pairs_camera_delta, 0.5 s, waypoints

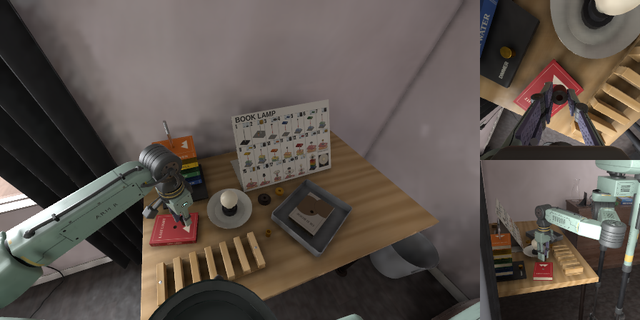R -176 182 588, 0 71 70, 76 46 -46, 25. Base. Head -20 44. Camera 620, 0 -72 -70

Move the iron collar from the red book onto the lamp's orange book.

position x=-7 y=-147 z=-115 rotation rx=+0.1 ry=+1.6 rz=+1.7 grip=-5 | base forward=+0 left=+0 turn_left=+0.0 | head pan=+0.0 tilt=-0.1
